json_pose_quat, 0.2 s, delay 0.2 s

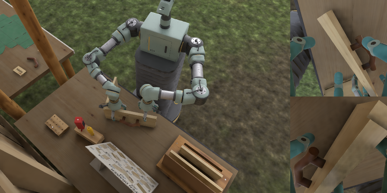R 542 -117 866, 10 3 -99, -97 -21 -11, 90, tips 0 -53 147, 46 26 147, -46 27 147. L 489 87 945, 2 1 -100, 98 21 2, 89, tips 0 52 146, 45 -26 146, -46 -26 147. Base. Camera 1054 302 2141, -48 -20 -86, -41 91 2
{"right": {"position": [0.542, -0.117, 0.866], "rotation": [0.044, -0.777, 0.627, -0.031], "gripper": 0.090, "thumb": [0.000, -0.053, 0.147], "index": [0.046, 0.026, 0.147], "middle": [-0.046, 0.027, 0.147]}, "left": {"position": [0.489, 0.087, 0.945], "rotation": [0.006, 0.630, 0.776, 0.009], "gripper": 0.089, "thumb": [0.000, 0.052, 0.146], "index": [0.045, -0.026, 0.146], "middle": [-0.046, -0.026, 0.147]}, "base": [0.000, 0.000, 0.000]}

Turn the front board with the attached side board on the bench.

{"right": {"position": [0.551, -0.115, 0.833], "rotation": [0.045, -0.777, 0.627, -0.032], "gripper": 0.091}, "left": {"thumb": [0.000, 0.053, 0.146], "index": [0.046, -0.026, 0.146]}}
